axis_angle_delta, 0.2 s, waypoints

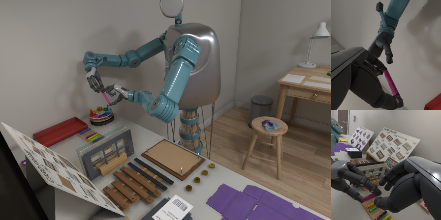R 503 78 1084, -40 33 -85, 28 93 23, 24, tips 15 27 124, 24 66 125, 6 66 125. L 472 99 1040, 87 -15 -47, -40 34 -85, 44, tips 15 -6 125, 15 -86 126, 7 -44 63. Base. Camera 235 1212 1496, -6 -89 -46, -99 11 -8

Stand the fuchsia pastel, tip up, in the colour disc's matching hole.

right position: -0.7 0.6 -1.8; gripper: 2.4; thumb: 0.0 0.0 0.0; index: 0.0 0.1 0.0; middle: 0.0 0.0 0.0
left position: 0.0 0.0 0.0; rotation: -0.21 0.67 0.71 0.1; gripper: 2.9; thumb: 0.2 -1.3 -0.1; index: 0.1 1.3 0.0; middle: 0.0 -0.1 -0.1
base: 0.0 0.0 0.0
